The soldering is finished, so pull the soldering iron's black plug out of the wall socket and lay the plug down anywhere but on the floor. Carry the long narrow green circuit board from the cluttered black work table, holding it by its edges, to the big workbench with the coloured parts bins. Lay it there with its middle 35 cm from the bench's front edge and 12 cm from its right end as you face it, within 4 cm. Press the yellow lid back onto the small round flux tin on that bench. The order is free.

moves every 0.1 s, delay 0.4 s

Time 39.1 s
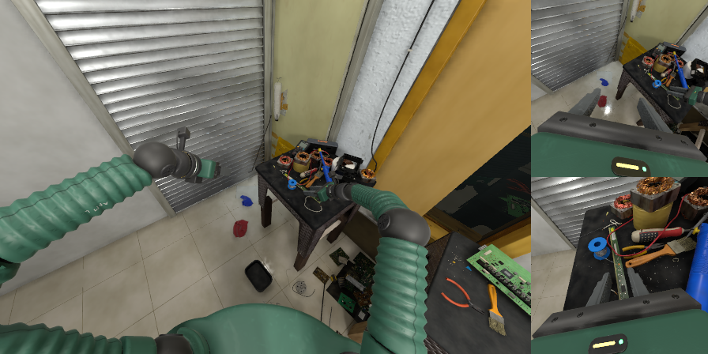C546 R557684402453567557578500563036e579593299 L459607362517573566597500475080e408559249 E506546

hold
R500498499
hold
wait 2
R505497494
R509496488
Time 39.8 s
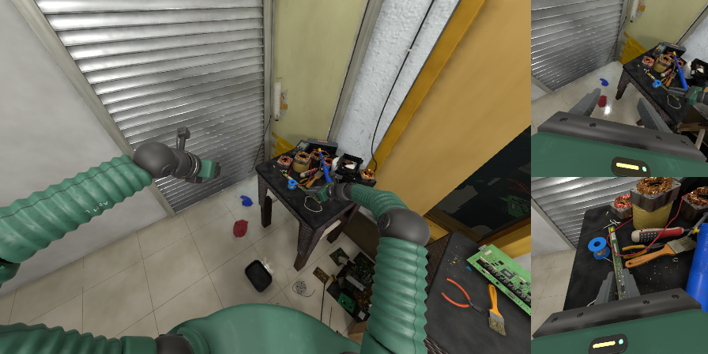C546 R557684401453567557578500563018e579593299 L459607362517573566597500475080e408559249 E506546

R512496484
R514497482
R518497479
R520498475
R522497472
R522498471
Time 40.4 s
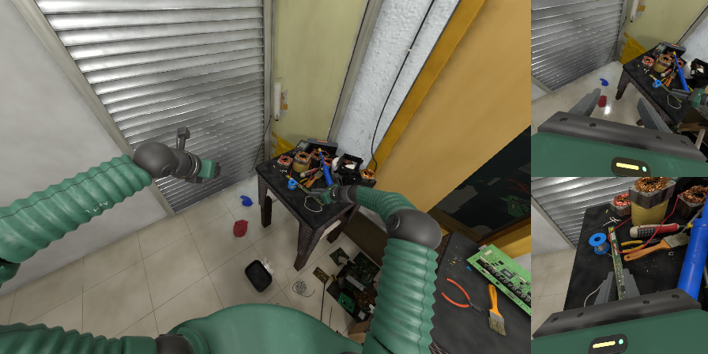C546 R561683397453567558578500563018e581591296 L459607362517573566597500475080e408559249 E506546

R522497472
R522497473500499500500
R522494473
R521490474
R517476478500500500500
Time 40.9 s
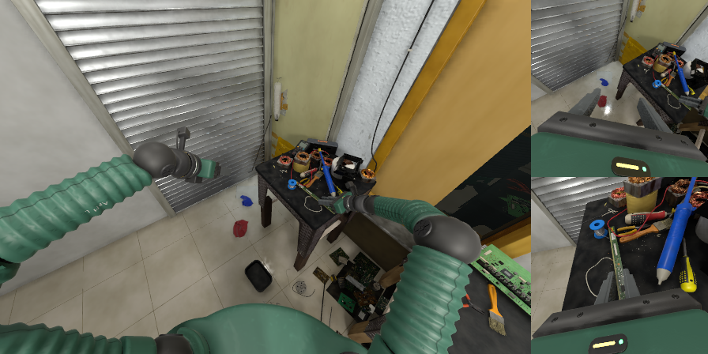C546 R571682385453567558578500563018e589585288 L459607362517573566597500475080e408559249 E506546

R513462482500501500500
R506453484500502500500
R500449486500504500500
R494448488500507500500
R490448489500509501500
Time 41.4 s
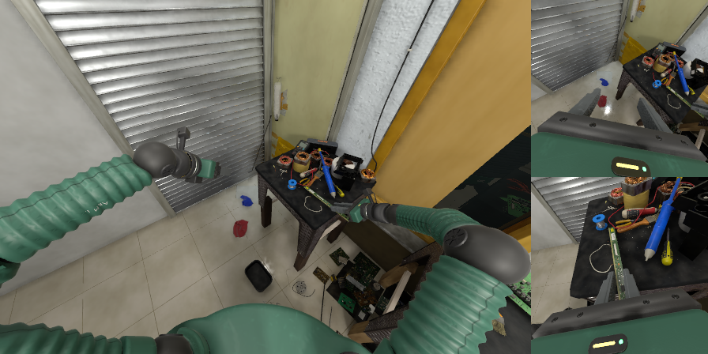C546 R582675371453567558578500563018e593578279 L459607362517573566597500475080e408559249 E506546

R488448490500510501500
R488449490500510500500
R488449490500510500500
R488449489500510500500
R488449489500510500500
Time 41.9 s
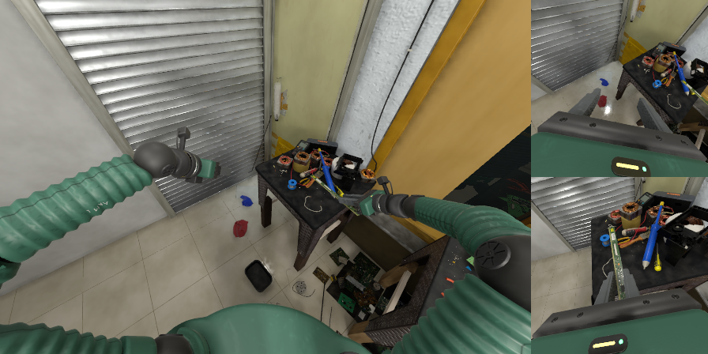C546 R582652365460567563584499555018e582560266 L459607362517573566597500475080e408559249 E506546

R489450490500510500500
R490455491500509501500
R492461492500508501500
R494471494500506500500
R496481496500503500500
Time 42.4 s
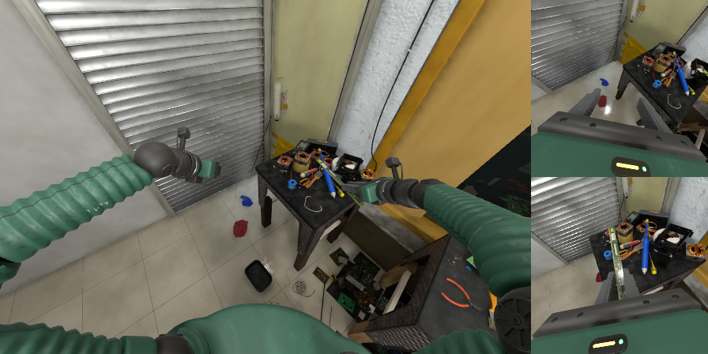C546 R575623359474567570593499536018e562548249 L459607362517573566597500475080e408559249 E506546

R499490498
R500496499500501500500
R501499499
hold
hold
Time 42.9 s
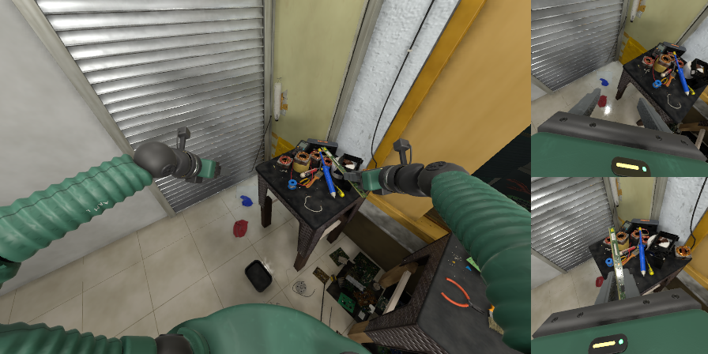C546 R572607356481567572597500525018e553545238 L459607362517573566597500475080e408559250 E506546

B497500498
B493501494
B488502490
B482503486
B477504482
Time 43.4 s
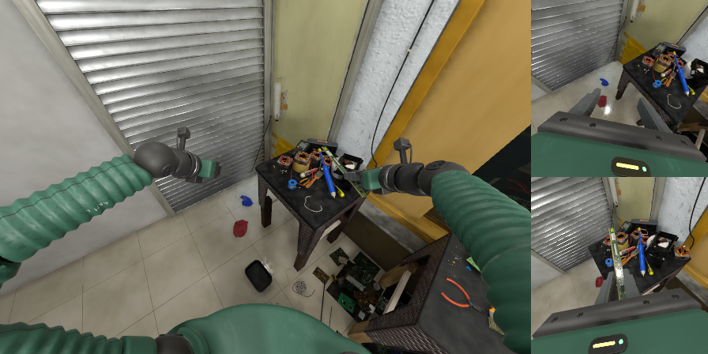C546 R572607356482567572597499525018e552545237 L459607362517573566597500475080e408559249 E506546

B472504478
B468505474
B463506470
B459507466
B454508463
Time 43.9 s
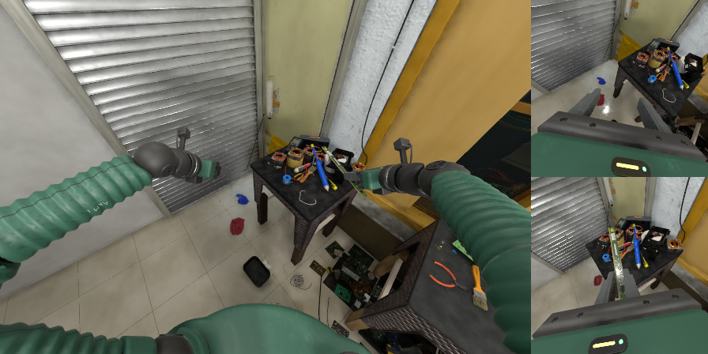C546 R572607356482567572597500525018e552545239 L459607362517573566597500475080e408559250 E506546

B450508460
B447509457
B444510455
B441511452
B438511449
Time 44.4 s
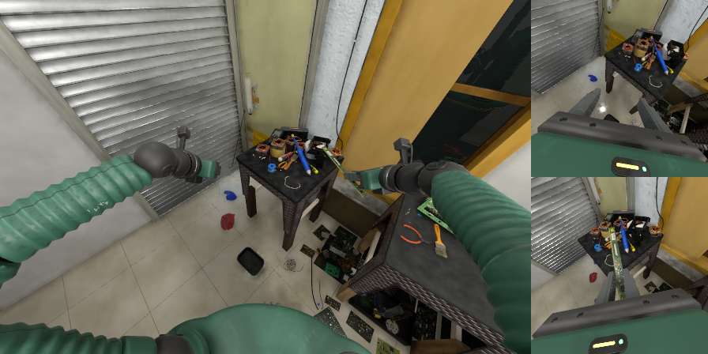C546 R572608356482567572597500525018e552545240 L459608362517573566597500475080e408559250 E506546

B435512447
B433513446
B431513445
B430513443
B429513442
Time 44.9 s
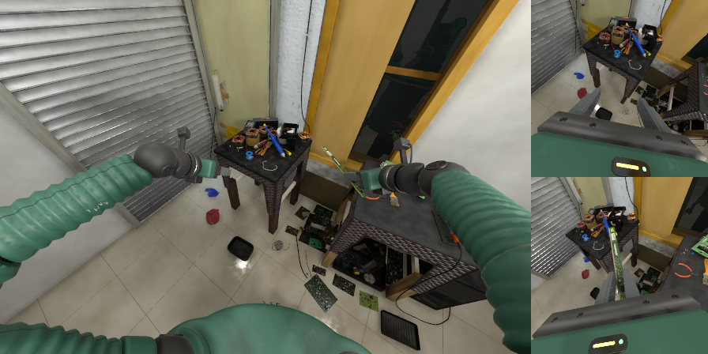C546 R572607356482567572597500525018e552545242 L459607362517573566597500475080e408559251 E506546

B428514442
B428514442
B428514441
B428513442
B429513443
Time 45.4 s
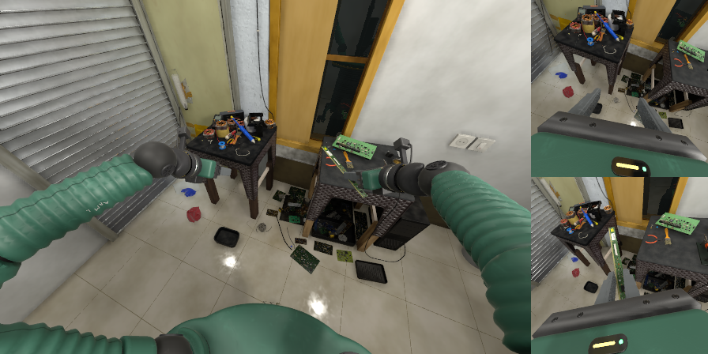C546 R572607356482567572597500525018e552545243 L459607362517573566597500475080e408559251 E506546

B431513443
B432513444
B433513446
B435512448
B438511450
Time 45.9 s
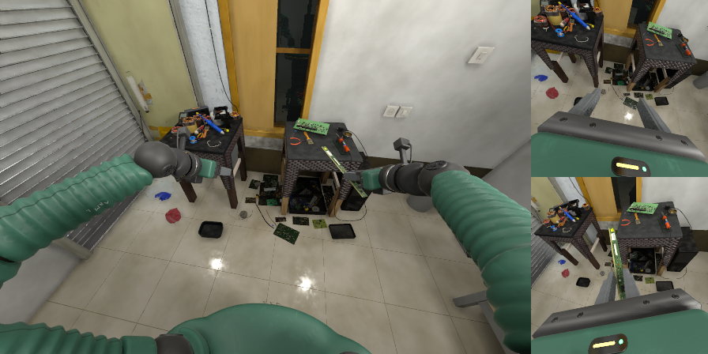C546 R572607356482567572597500525018e552545243 L459607362517573566597500475080e408559252 E506546

B441511452
B444510455
B448509458
B452508460
B455508463
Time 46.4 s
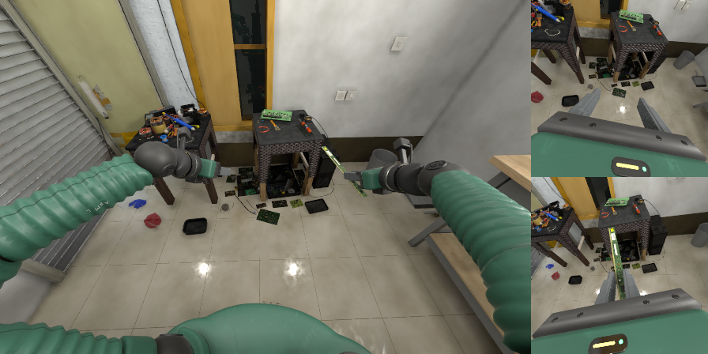C546 R572607356482567572597500525018e552545242 L459607363517573566597500475080e408559252 E506546

B459507467
B464506471
B469505475
B473504478
B478503482
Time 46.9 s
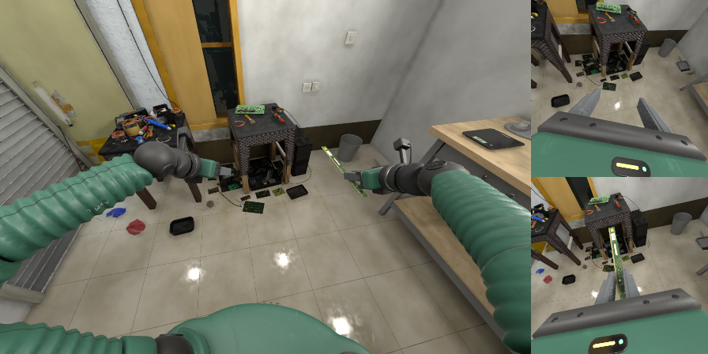C546 R572607356482567572597500525018e552545241 L459607362517573566597500475080e408559251 E506546

B483503487
B488502491
B493501494
B499500497
B503497498
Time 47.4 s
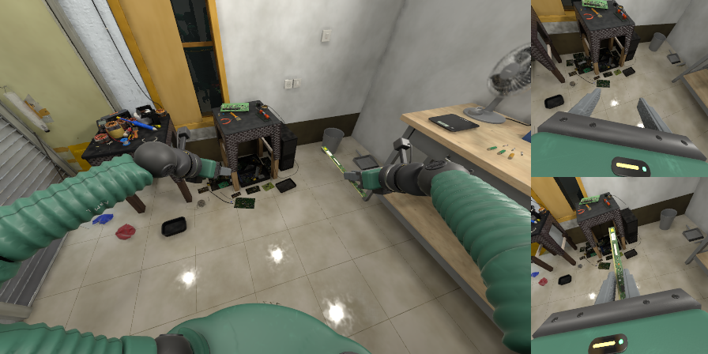C546 R572607356482567572597499525018e552545238 L459607363517573566597500475080e408559250 E506546

B506494496
B508490492
B512487488
B515483485
B518480483
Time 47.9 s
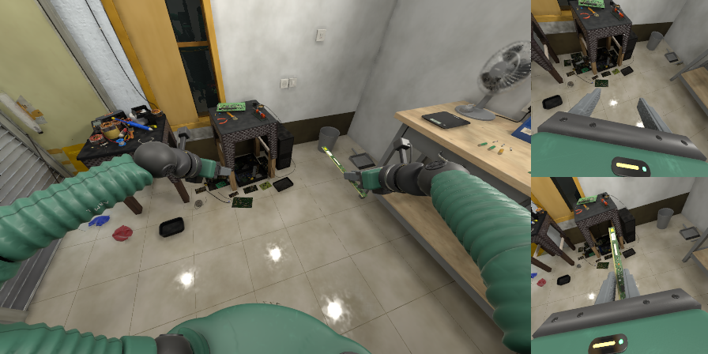C546 R572607356482567572597499525018e553545237 L459608362517573566597500475080e409559249 E506546

B521476480
B524473477
B526470474
B528467472
B531464469
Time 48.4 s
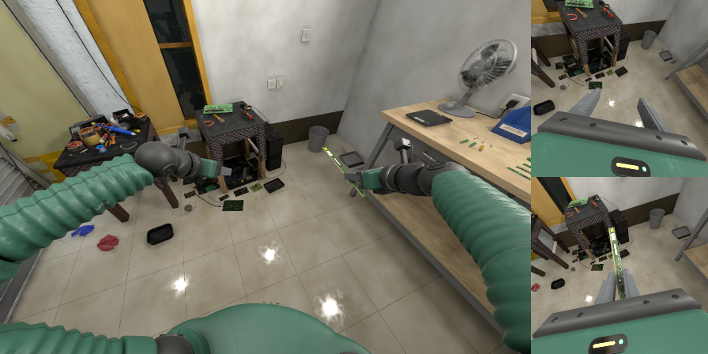C546 R572607356482567572597499525018e552545237 L460608362517573566597500475080e408559248 E506546

B534461467
B536458465
B537456463
B539454461
B541452459
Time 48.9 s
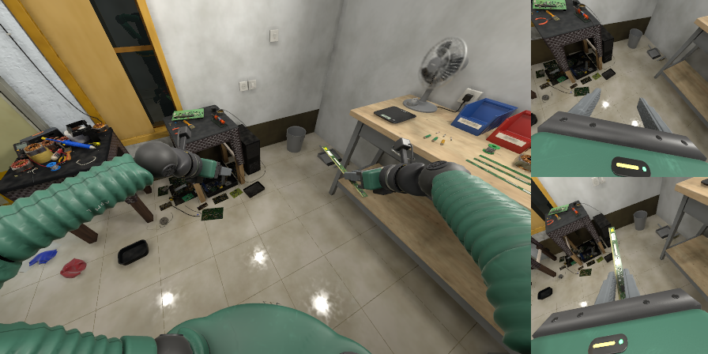C546 R573607356482567572597499525018e551545237 L460607362517573566597500475080e407559247 E506546

B542450457
B543448456
B544446455
B546445454
B547445454
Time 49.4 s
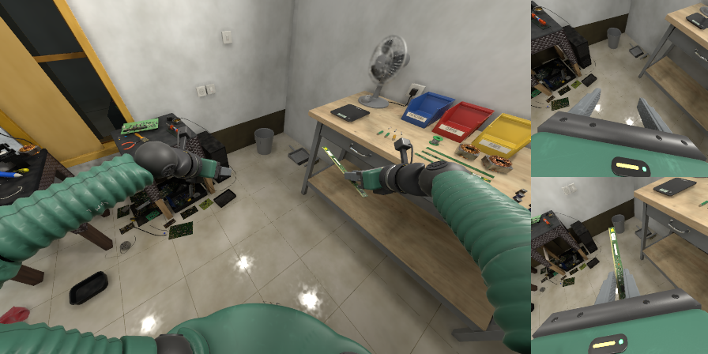C546 R572607356482567572597499525018e550545236 L460607362517573566597500475080e406559246 E506546

B547444453
B547443452
B547443452
B547443452
B547444453
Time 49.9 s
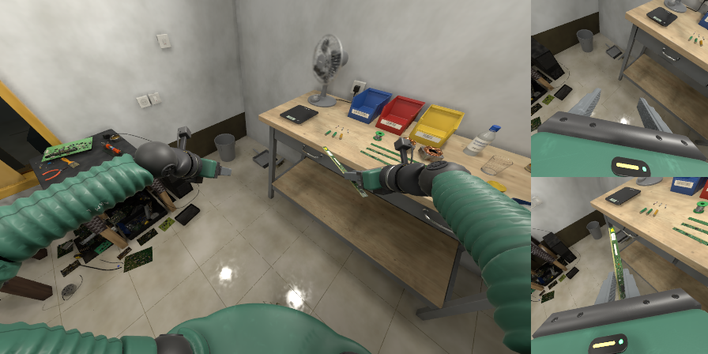C546 R572607356482567572597500525018e549545236 L459608362517573566597500475080e405559245 E506546

B547444453
B546445453
B545446454
B544447456
B543448457
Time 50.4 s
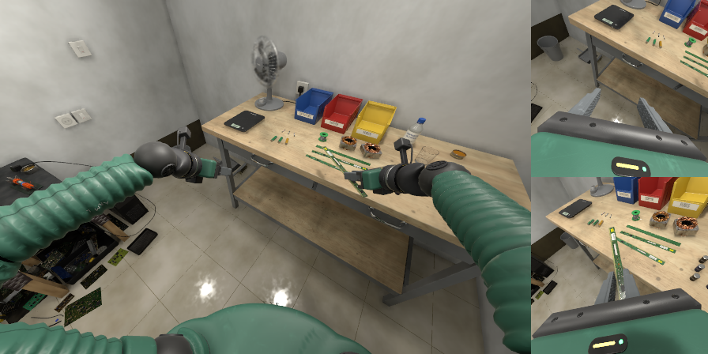C546 R572607356482567572597500525018e552545237 L459608362517573566597500475080e409559249 E506546

B542450458
B541452459
B539454461
B536457463
B534459465
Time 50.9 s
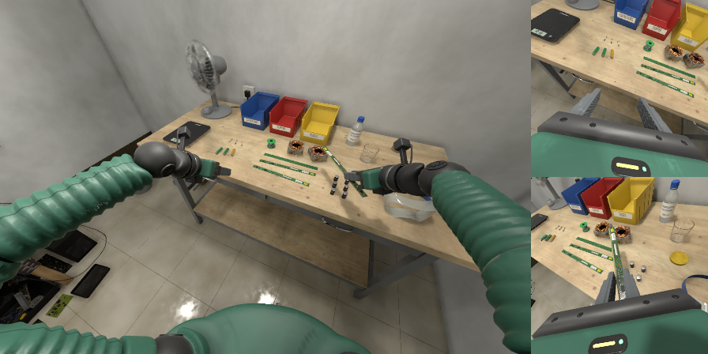C546 R572607356482567572597500525018e549545236 L459608362517573566597500475080e405559245 E506546

B533462468
B531465470
B528468472
B525471475
B523474478
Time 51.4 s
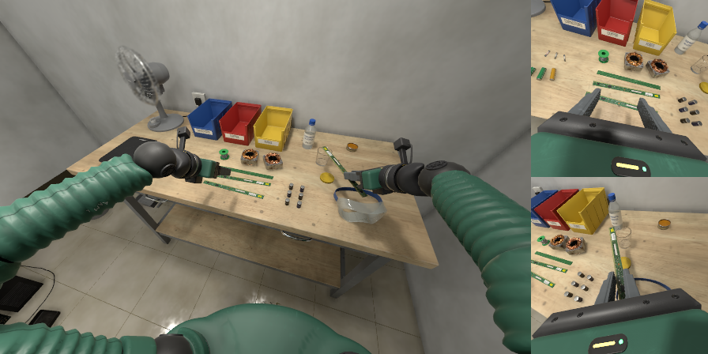C546 R572607356482567572597500525018e549545236 L459607362517573566597500475080e405559246 E506546

B520477480
B517480483
B514484486
B511488489
B508491492
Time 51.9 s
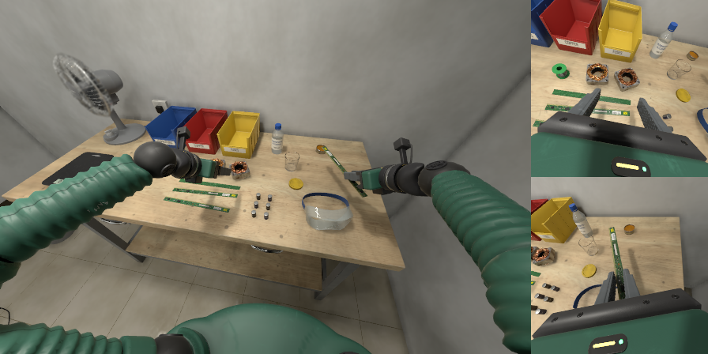C546 R572607356482567572597500525018e550545237 L459607362517573566597500475080e406559247 E506546

B505495496
hold
hold
hold
hold
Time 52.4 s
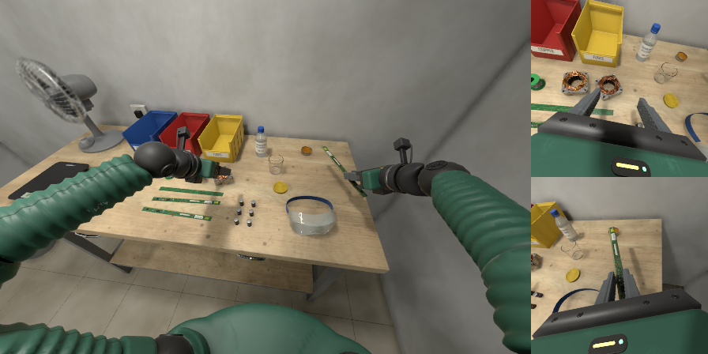C546 R572607356482567572597500525018e551545237 L459607362517573566597500475080e407559249 E506546

hold
hold
hold
R500500499
R501508504500503500500
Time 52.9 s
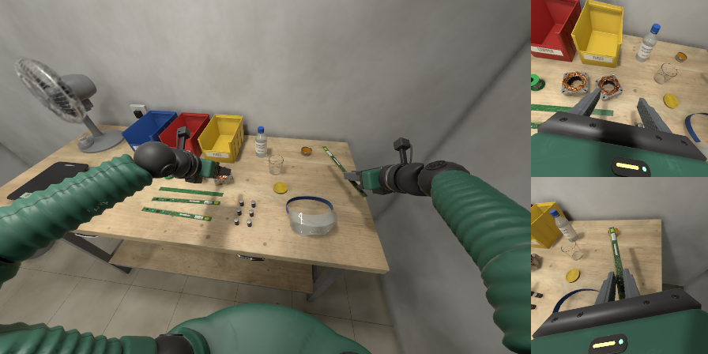C546 R572607356482567572597499525018e552545237 L459607362517573566597500475080e408559249 E506546

R502517509500506500500
R502527514500508500500
R503534517500510500500
R503534516500510500500
R502530514500507500500
R501527511500505500500
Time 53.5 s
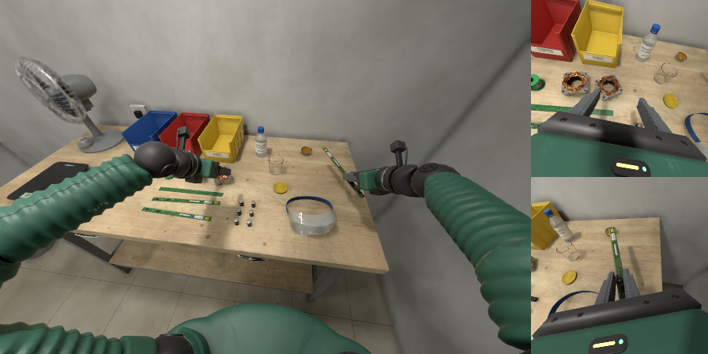C546 R572611358485567573598500521018e553545239 L459607362517573566597500475080e408559250 E506546

R501525509
R500520507
R500514505
R500507502
hold
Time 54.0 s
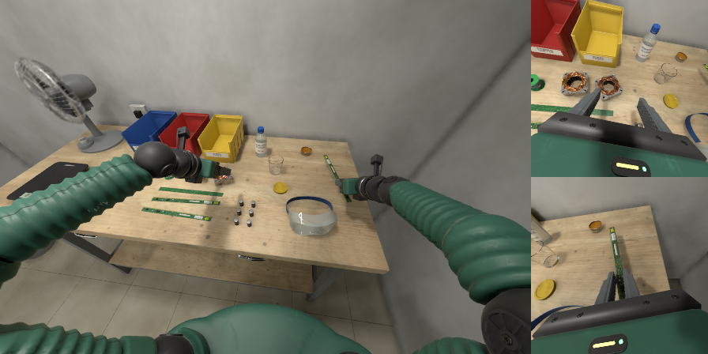C546 R573629367495568574600500507018e559547249 L459607362517573566597500475080e408559249 E506546

hold
hold
R500500499
R500502499
R500504499
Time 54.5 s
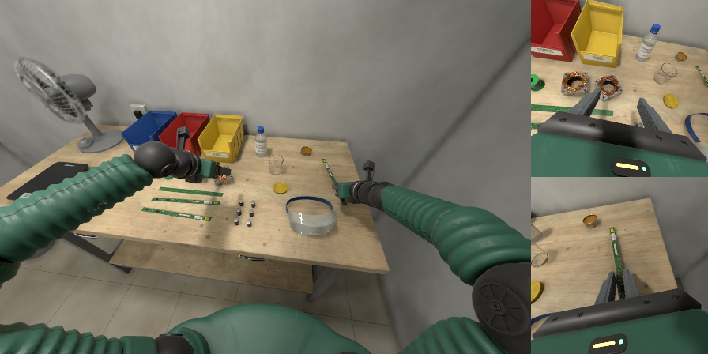C546 R573636369496567574600500506018e562549253 L459607362517573566597500475080e408559249 E506546

R500505499
R501504499
R500504499
R500505499
R500505499
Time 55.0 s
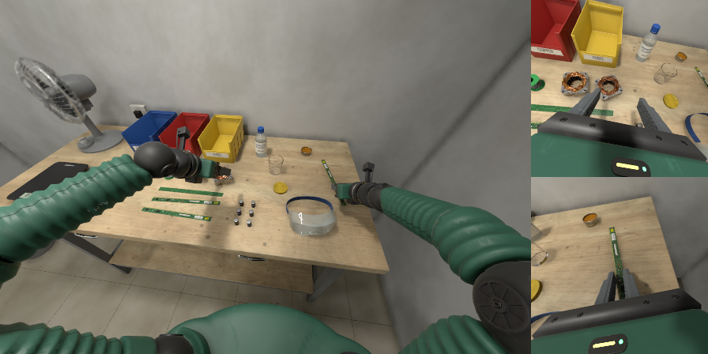C546 R573637369496568574600500506018e563549254 L459607362517573566597500475080e408559249 E506546

R500499499
hold
hold
hold
hold
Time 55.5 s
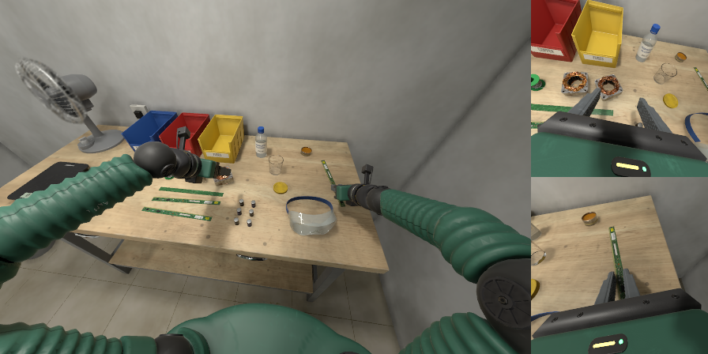C546 R573639370496567574600500506018e566550255 L459607362517573566597500475080e408559250 E506546

hold
R501499499500500500522
hold
hold
hold
hold
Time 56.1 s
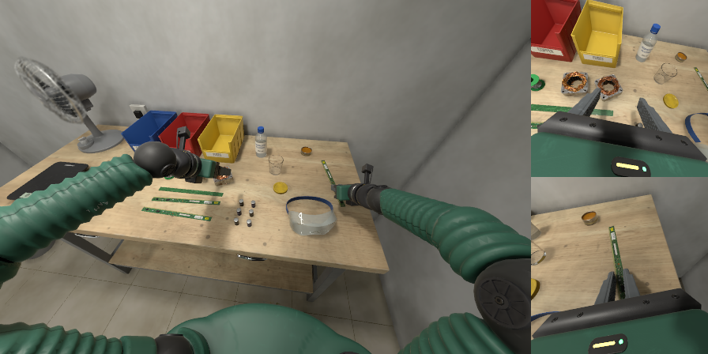C546 R573639369496567574600500506018e564549255 L459607362517573566597500475080e408559249 E506546

hold
R500489497
R498479494501500500540
R492474493501497500540
R484476494501493500537
R472481497501489500500
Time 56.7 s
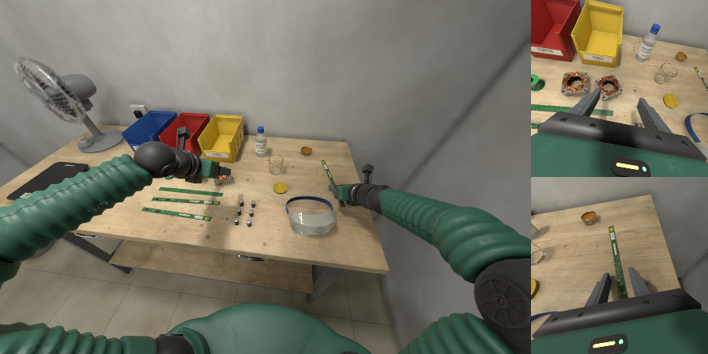C546 R573639369496567574600500506040e564549255 L459607362517573566597500475080e408559249 E506546

R462488499501485501500
R457491501501483501500
R456492501502482501500
R455492500502481501500
R455493500502481501500
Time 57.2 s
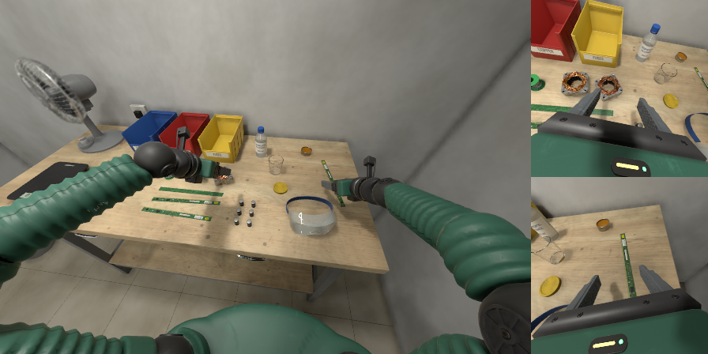C546 R566628367489566574599500515085e558547249 L459607362517573566597500475080e408559249 E506546

R455493500502482501500
R455493500501482501500
R455493499501482501500
R457495499502483502500
R463502499502485502500
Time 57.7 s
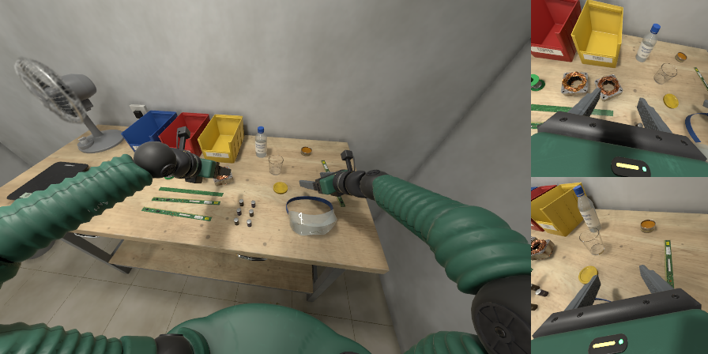C546 R543625368465564568589500546085e559548251 L459607362517573566597500475080e408559249 E506546

R472509499501488501500
R485512499501493500500
R495512499
R500507499
hold
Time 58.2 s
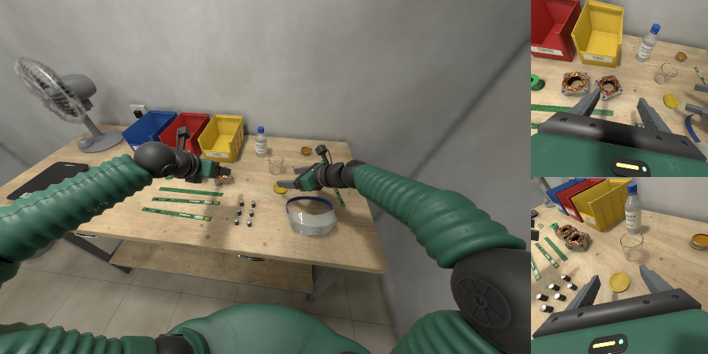C546 R520623368444562555570500571085e561550258 L459607362517573566597500475080e408559249 E506546

R502499499
hold
hold
hold
hold
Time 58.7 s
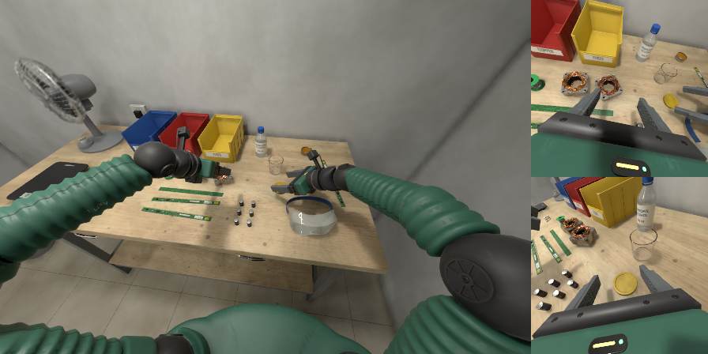C546 R516628368441562552566499575085e562552262 L459607362517573566597500475080e408559249 E506546

hold
hold
R501498499
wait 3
R500507502500500501493
R500515505
R500518505
R500515502
R500512500
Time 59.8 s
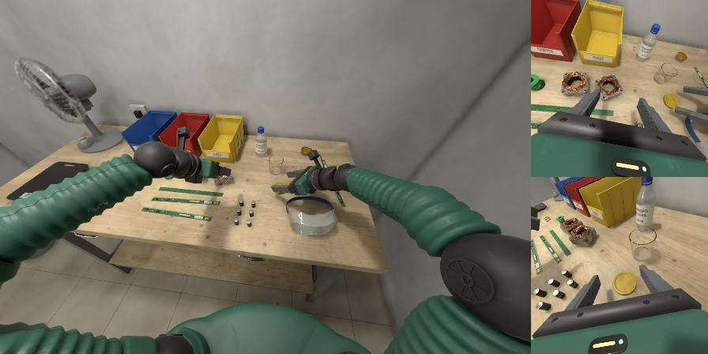C546 R516629368441561552566499575085e562552262 L459607362517573566597500475080e408559249 E506546

R500509499
R500505499
hold
hold
R501498499499500500460
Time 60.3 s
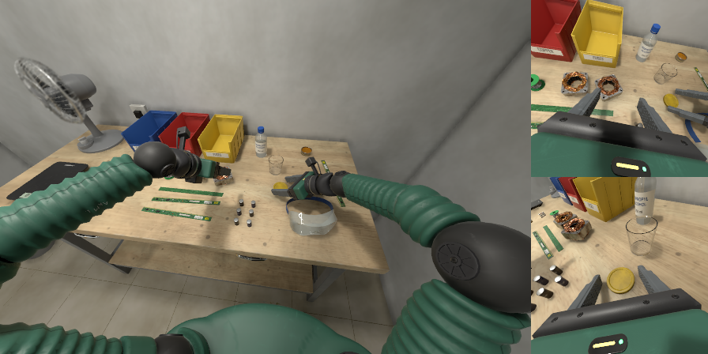C546 R516637370440561552566500575078e565555268 L459607362517573566597500475080e408559249 E506546

R501498499499500500460
R501498499500499500460
R500498499501500500460
R500499499500500500490
R500499499500500500490
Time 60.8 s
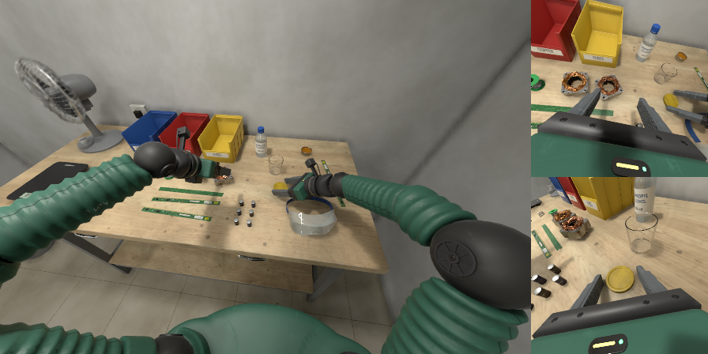C546 R516638370440562552566501575065e566556269 L459607362517573566597500475080e408559249 E506546

R501499499500500500490
hold
hold
hold
hold
R501489499
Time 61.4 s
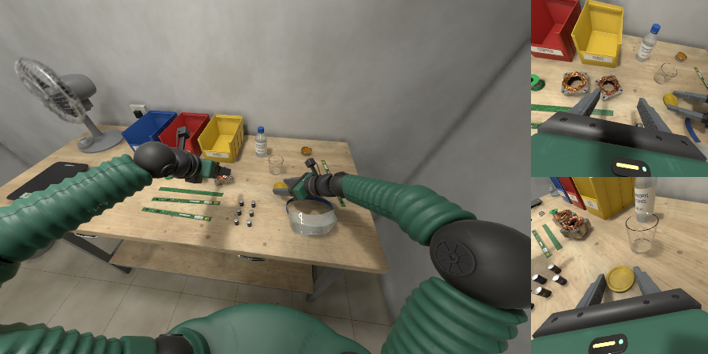C546 R516638370440562551566501576060e566556269 L459607362517573566597500475080e408559249 E506546

R501480500
R505478506500504500500
R511482513500508500500
R518489522501512500500
R524496529501516500500
R527498533501518500500
R528498533500519500500
